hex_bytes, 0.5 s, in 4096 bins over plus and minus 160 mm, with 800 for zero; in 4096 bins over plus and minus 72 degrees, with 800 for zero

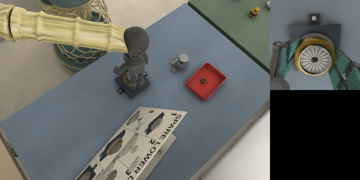R 19 714 359, 0 100 0, -37 0 93, 68. Camera 776, 3 92 39, 100 -4 0

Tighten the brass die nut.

7F68007FE7FC8017FE3F0
